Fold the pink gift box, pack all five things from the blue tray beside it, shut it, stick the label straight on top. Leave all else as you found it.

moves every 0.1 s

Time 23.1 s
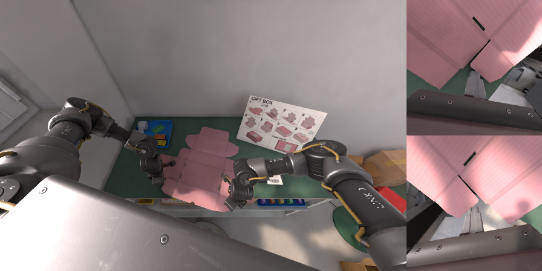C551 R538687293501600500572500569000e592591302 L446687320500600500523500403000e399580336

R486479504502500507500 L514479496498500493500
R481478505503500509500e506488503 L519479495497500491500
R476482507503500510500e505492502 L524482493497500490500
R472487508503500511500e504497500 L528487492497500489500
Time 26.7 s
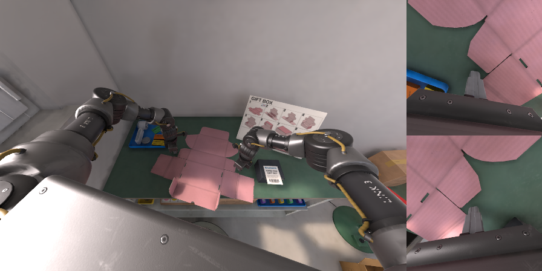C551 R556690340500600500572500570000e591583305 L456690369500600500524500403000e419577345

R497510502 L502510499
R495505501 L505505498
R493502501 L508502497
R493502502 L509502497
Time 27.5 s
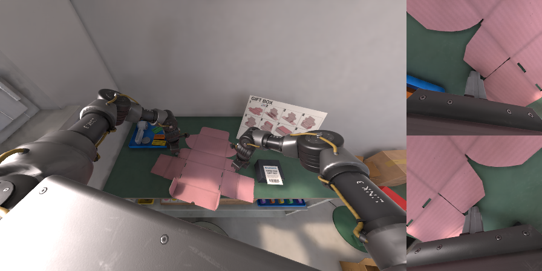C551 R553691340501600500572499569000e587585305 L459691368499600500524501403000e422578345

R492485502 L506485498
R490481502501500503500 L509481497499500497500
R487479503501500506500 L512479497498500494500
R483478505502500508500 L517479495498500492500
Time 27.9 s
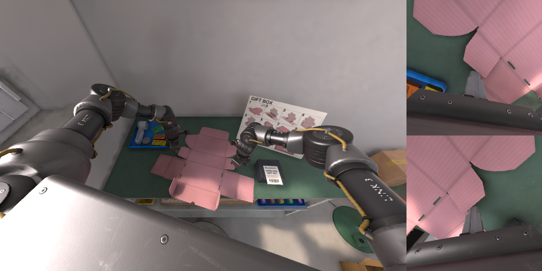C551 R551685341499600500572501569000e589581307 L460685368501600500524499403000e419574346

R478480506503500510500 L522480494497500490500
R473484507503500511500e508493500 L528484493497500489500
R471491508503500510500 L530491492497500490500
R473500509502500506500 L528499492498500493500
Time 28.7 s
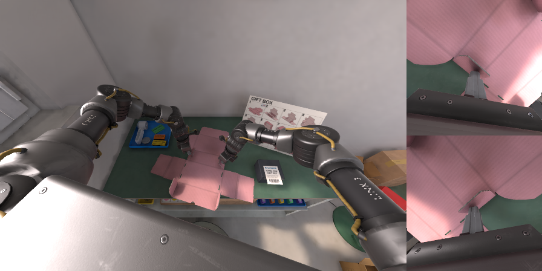C551 R530682347484599505571509570000e582582308 L482682361517598495523491403000e424575347

R482520505 L518520494
R488521504499500498500 L512520497501500502500
R492516502499500497500 L508516498501500504500
R498498501 L502498500
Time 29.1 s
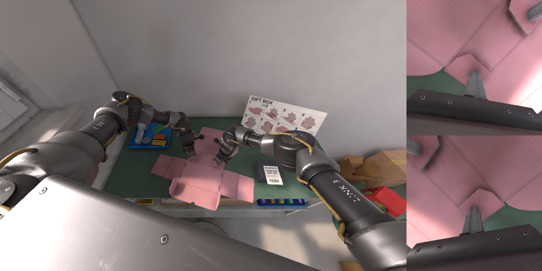C551 R525689348486599503571508570000e570587307 L487689360514599496523493403000e432581346

R503478499500500498500 L497478501
R510461498499500496500e515470509 L491461503501500504500
R512456495499499494500 L486456500503501507540
R503470492500496496500 L488468483505504505540e489474504
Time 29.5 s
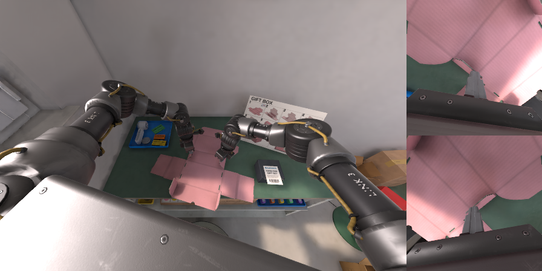C551 R528675347492600503571504570000e575578310 L483674360508600499523497403000e429572349

R490488490501492500500 L491485462506508501540e485488500
R481500488502490502500 L494496450506510499540
R478502488503490503500 L494498448506511498529
R479505488503490504500 L494499447507511498500
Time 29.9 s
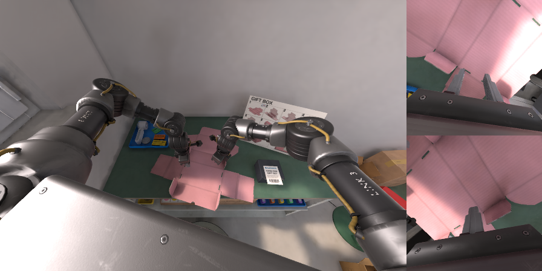C551 R521674343488599505561503579000e575577310 L480672340510599507509506401043e423570348

R481507488502490504500 L493499447507510498500e500511497
R483510487502490504500 L494501447507510499500e508513500
R484512487503490503500 L494502448506511499500e515518498
R486514488503490503500 L496506449506511499500e523526497
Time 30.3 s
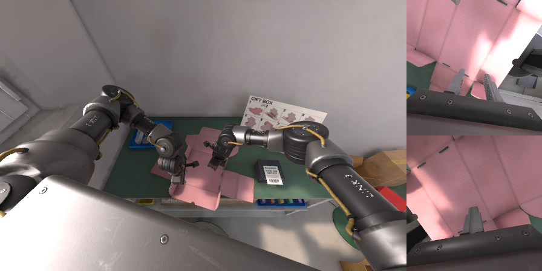C551 R514679338483598506548503587000e574580310 L477673319514598515494516401043e425576347

R487515488503489504500 L498512450507510498500e532534494
R489517488503489504500 L503522454507510498500e532548486
R491517489503490504500 L509529461507511498500e524555477
R493515491503490504500 L512529471507511499500e512550478
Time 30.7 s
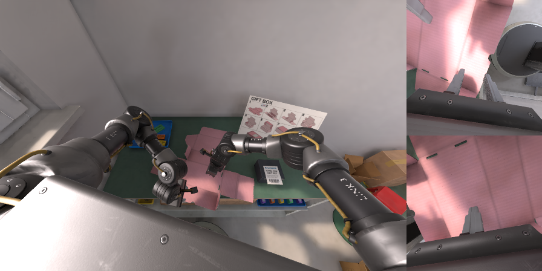C551 R509685333476597507535501594000e574585308 L479682301519596522480526406043e436593342

R495512493503490503500 L511524481507510499500e500536482
R497506496502494502500 L506514491504506499500e494517489
Le494505497
hold
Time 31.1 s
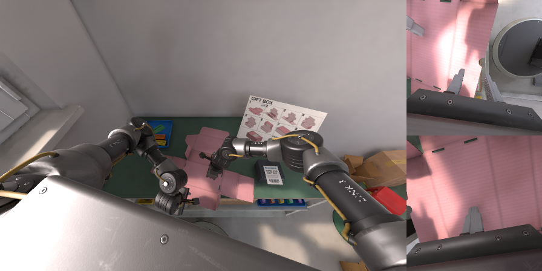C551 R509687331474596508528500596000e575587307 L482687298522594525474531409043e437603337

hold
hold
R501505500 L502509501
R502510500 L503518503e473506493
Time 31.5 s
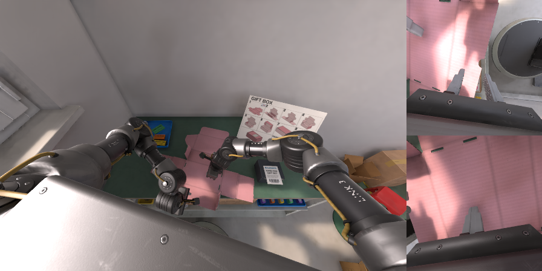C551 R509688332474596508528500596000e575587307 L482688298522594525474531409043e434603337

R501511500 L503515508e473505493
R500508501500499500500 L503504510e483500497
R500507500 L503493508
R499509500 L502486504
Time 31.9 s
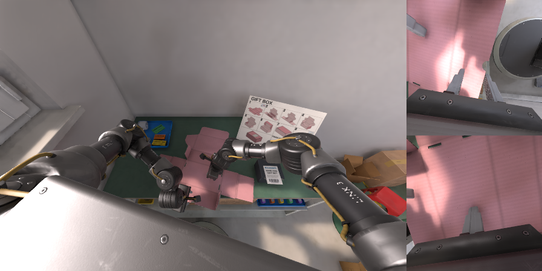C551 R509691332474596508527500596000e575589307 L483690301522594525474531409044e428604336

L502479506
L503473510
L505470517499499500500
L506471523497499501500
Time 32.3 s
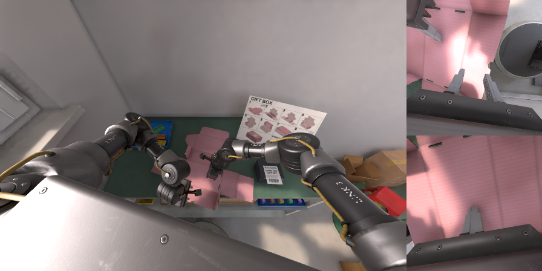C551 R509691333474596508527500596000e574589307 L484679305522595524474529408043e435599340

L506477525
L506481527498500501500
L507486528
L508492529499500500500e486482506
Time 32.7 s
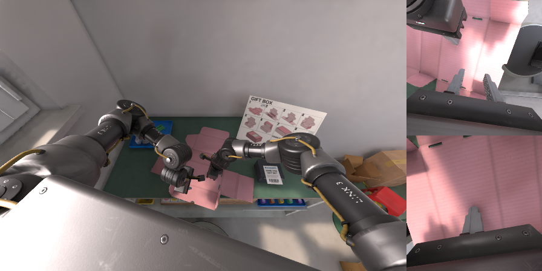C551 R509691332474596508527500596000e574589307 L487672316521595522474527407043e433588345

L506507521
L503520512
L500527505
R500509499 L500527502499500500500
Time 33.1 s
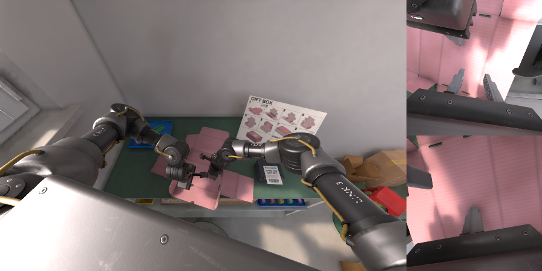C551 R509691332474596508527500596000e574589307 L489680320520596521474526407043e427590343

L499526499492500502500
L499523496486500504487
L498519492483500505500
L497515488484500504500
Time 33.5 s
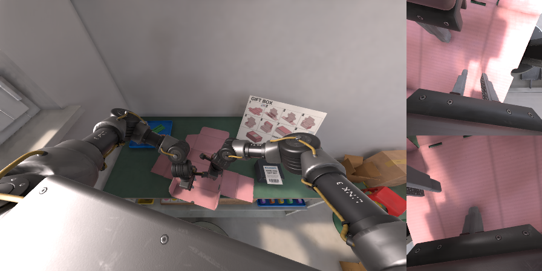C551 R509691332474596508527500596000e575589307 L488688318516599506473510404030e426594341

L497509492489500502500
hold
hold
L500500501500500500469
hold
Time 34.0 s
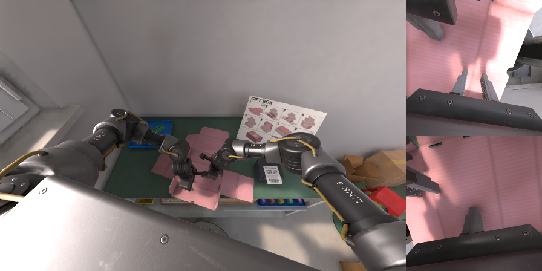C551 R509691332474596508527500596000e575589307 L487690316514599496473500404030e426595341

hold
hold
hold
hold
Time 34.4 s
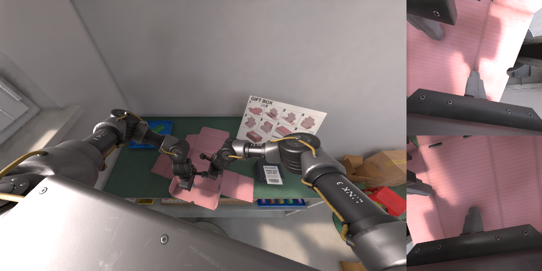C551 R509691332473596508527500596000e575589307 L487690316514599496473500404000e426595341

R500508498499500499540
R501501491499500497540
R504493484498500495540
R510485490498500494540
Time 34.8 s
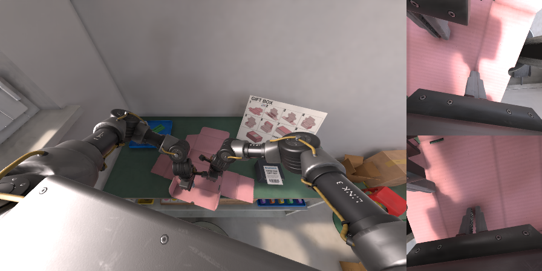C551 R510690328477597506527500596015e574588306 L487690315514599496473500404000e426595340

R518480504498500494540
R522487520498500494540e497481507
R523495532498500494540e489485506
R523499539498500494540e482490505
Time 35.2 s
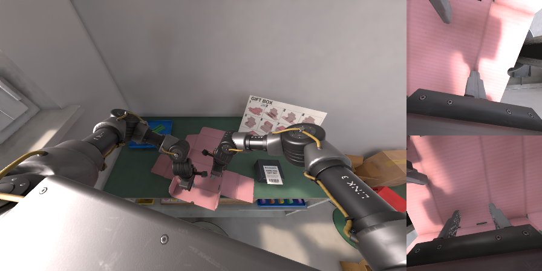C551 R517684335485599504527500596072e573581310 L487690315514599496473500404000e425595340

R524500538498500493528
R527500534498500493500
R530500526499500494500
R532501514499500494500
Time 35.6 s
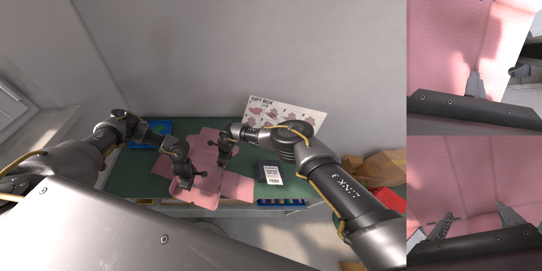C551 R529684349494600501527501596100e566580310 L488690315514599496473500404000e426595340

R530502502499500494500
R519501497499501496500
hold
R500500499500500499500
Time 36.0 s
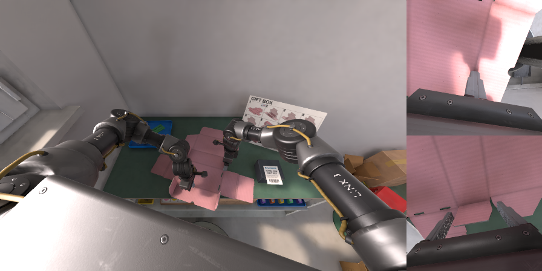C551 R537685349500600500528500596100e568579310 L487690315514599496473500404000e425595340

R498500500
hold
hold
R488500503500500502500 L497490495507500498540e499495502
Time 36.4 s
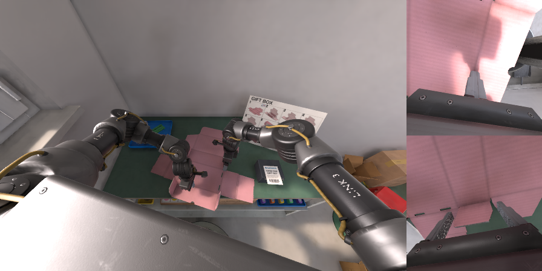C551 R536685349500600500527500596100e567579310 L487690315514599496473500404000e426595340

R473499505501500503460 L493483488514501497540e497498501
R463498495501501503460 L489486474517501496540
R461498482501501503460 L487496463517500495535
R465498473501501503460 L489501463516500495500
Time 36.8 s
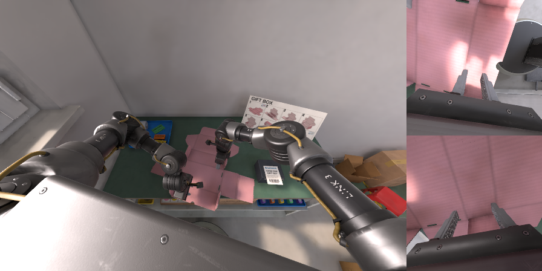C551 R524684347496600501528500596068e562581310 L484685306519597517473522406037e426599338

R471499471501500503460e503499500 L492502470515501496500e506542474
R476503473502500506460 L496502482511501497500e500539472
R477508475503500510460 L498501492506500498500e497524481
R481510479503500513500 Le499508494
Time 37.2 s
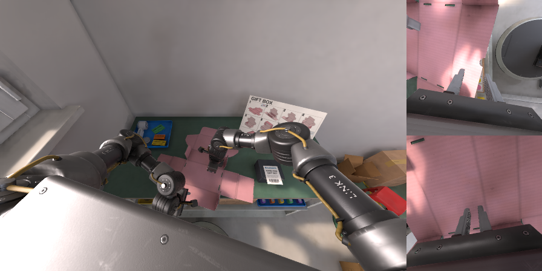C551 R513685336488599504528500596011e566582309 L481685298524592531473537411044e427612329

R486508485504500514500
R492506491503500511500 L505504495499500500500e517490513
R497504496 L505507495e544468531
R499504499500500502500 L500509503e554454534
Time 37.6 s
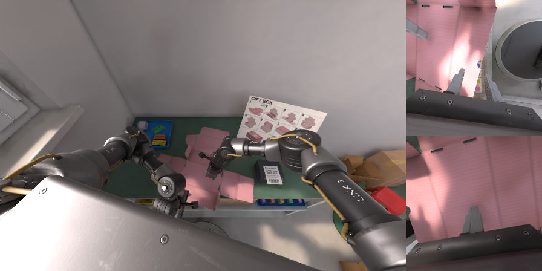C551 R508688332475596508529500596000e574587307 L482686297525592531474537411044e434607333

R500505500 L496509508500500501500e543462525
R500504500 L497509507500500501500e523479512
R500504500 L499509503e503492504
R500504500 L500508503e490499501
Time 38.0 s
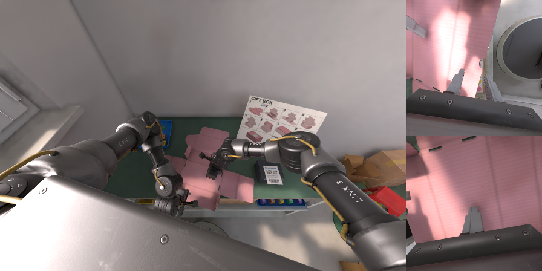C551 R508690332474596507529500596000e574588306 L481690299524592532474537411044e445597340

R500505500 L501505505e487500501
R500506500 L503502507e489499501
R501509500 L504500507e490499501
R501511500 L502499506e488501500
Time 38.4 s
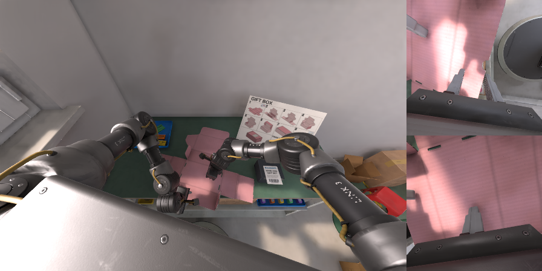C551 R508691333474596508529500596000e574589307 L482692302524592532474537411044e440598340

R500511500 L500496504e484503499
L500493503e478506496
L501489503499500500500e471510492
L502485504498500500500e476511491
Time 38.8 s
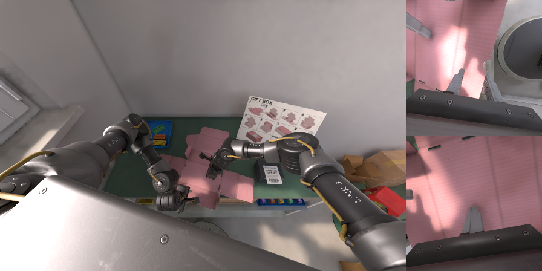C551 R508691333474596508529500596000e573589307 L482690302524592531473537411044e431600339

L502481507497500500500e491506495
L503477511496500501500e508494505
L504475517495500502500e515479514
L506474522494500502500e512469517
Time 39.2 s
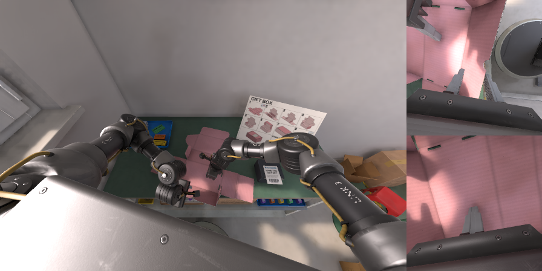C551 R508691333474596508529500596000e574589307 L483682305523594526473532409045e431598340

L508477526496499502500e504470517
L508481529498499501500e497473512
L510486531499500500500e492477509
L509494529e488487504
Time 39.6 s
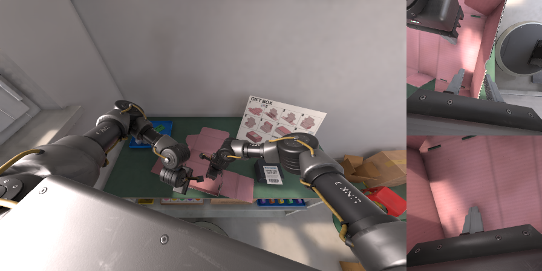C551 R508691333474596508529500596000e573589307 L486672315521596520472526407044e430587345

L507509521e485506496
L504522513e484519489
L501530506
L500528504499500500500
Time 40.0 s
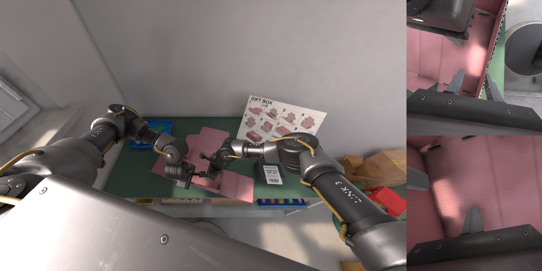C551 R508691333474596508529500596000e574589307 L488679320520596520472525407044e425592342

L500526502492500502500
L499523499486500504485
L498519493483500505500
L497514490485500504500
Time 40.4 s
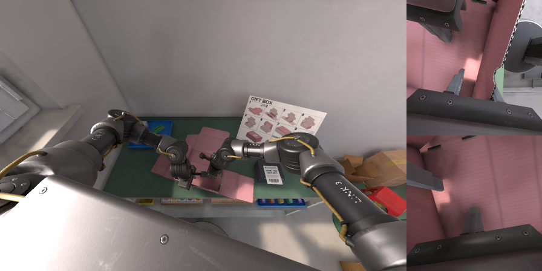C551 R508691333474596508529500596000e573589307 L487688318515599504471508405039e424595340

L498508494491500502500
hold
hold
L501501502499500500470
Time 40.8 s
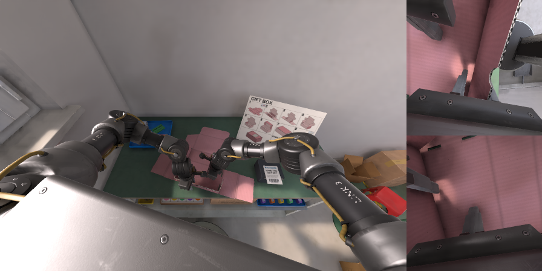C551 R508691333474596508529500596000e574589307 L486690316514599497471501404030e424596340

hold
L500501502
hold
R501508497500500499540
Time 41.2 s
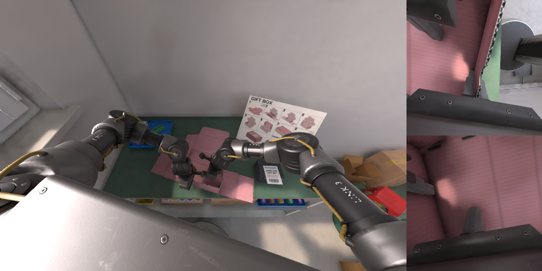C551 R508691333474596508529500596000e573589307 L487690317514599497471501404003e424595340

R501501489499500497540
R505492484498500495540
R512484491498500494540 L500501500
R519480507498500494540
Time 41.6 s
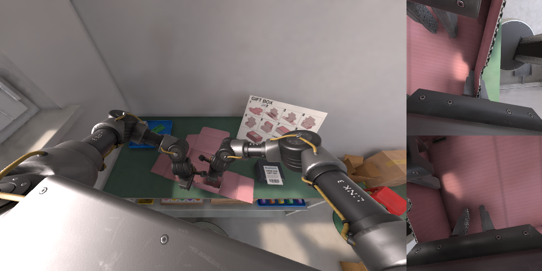C551 R511687328479598507529500596032e575586307 L487689316514599496471501404003e424595339

R523488522498500494540
R524496534498500494540
R524501539498500493539
R525501538498500493500e476492504
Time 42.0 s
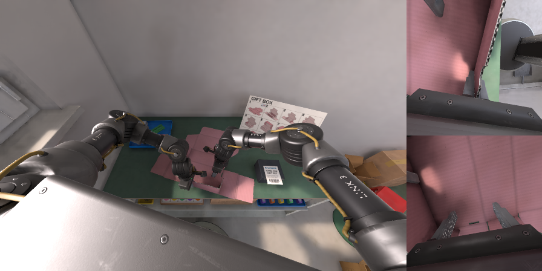C551 R520684340488599504529500596089e571581309 L486689316514599496471501404003e424595339

R528500532498500494500
R531500525498500494500
R532501511498500493500
R528502500499500494500
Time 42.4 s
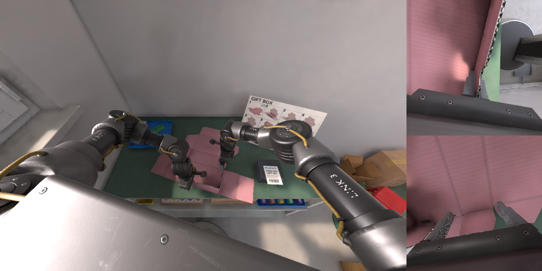C551 R532685350497600500529501596100e566580310 L487690316514599496471501404003e424595339

R516501497
hold
hold
hold
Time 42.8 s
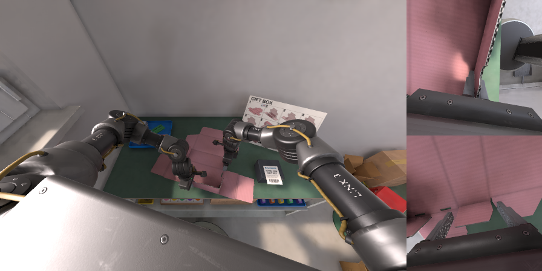C551 R536685349500600500529500596100e568580310 L487690316514599496471501404003e424595339

hold
hold
R500501500
hold
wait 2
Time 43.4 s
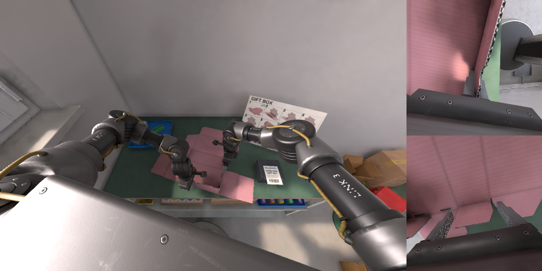C551 R536685349500600500529500596100e568580310 L487690316514599496471501404003e424595339

R499500496 L500505500
R499500491 L500508500
R498500489 L500511500
R499500491 L500514500
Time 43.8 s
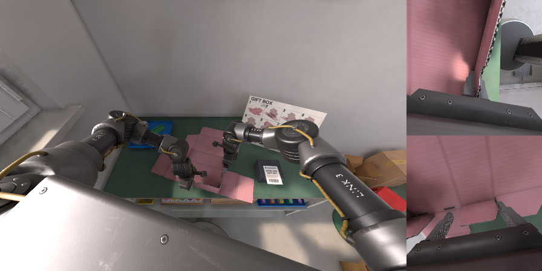C551 R536685347500600501529499596101e570580311 L487690317514599497471501404003e424596340

R498495491 L500513500
R497488489
R495483485
R494481483498500500490
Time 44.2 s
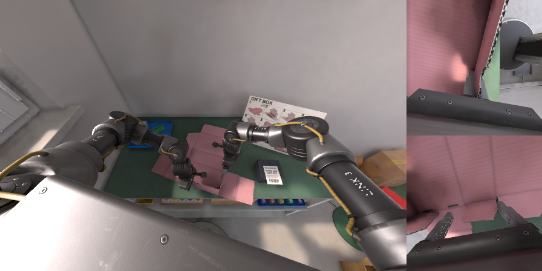C551 R535680343500600502529498596102e575576311 L487691316514599496469500405003e424596339

R492483481
R491486479497499500480e505488502
R491490477e505491501
R490495476497500501487e504496500
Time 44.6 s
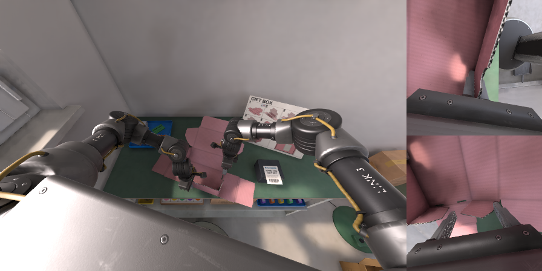C551 R533673337501600502529497596084e577571312 L486691316513599495469500405003e424596340

R491499476
R491504474
R491507475
R492510477
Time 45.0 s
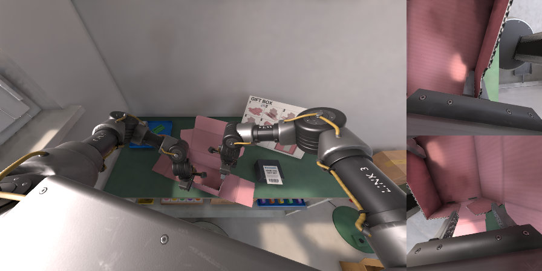C551 R530671329502600504529496596075e579570313 L486691316513599496469500405003e425596340

R493511481 L502505503
R494511486 L502501503
R496510492 L501500503
hold
